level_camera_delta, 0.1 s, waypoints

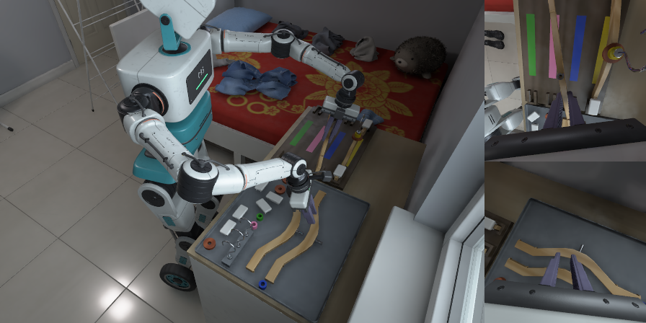R 216 907 655, 33 94 1, -28 10 -95, 26. L 323 863 997, -19 98 -3, 93 17 -32, 13. Base. Camera 1772, -1 70 71, 100 2 0

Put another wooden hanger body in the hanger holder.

R510515475499515511500 L517507518502513489487 B500500500
